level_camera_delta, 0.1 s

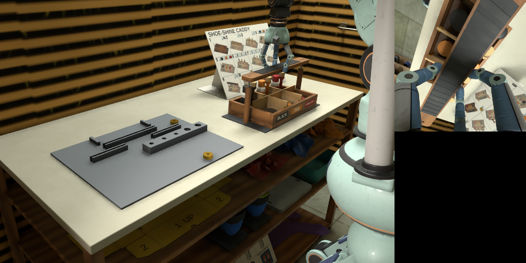R 298 350 1336, 1 100 0, -72 1 69, 50, tips 0 -47 147, 19 14 146, -26 14 145. Base. Camera 527, 1 43 91, 100 -2 0

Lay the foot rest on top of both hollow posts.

R500503500500500500485t500515498i498487497m498494499 B500500500
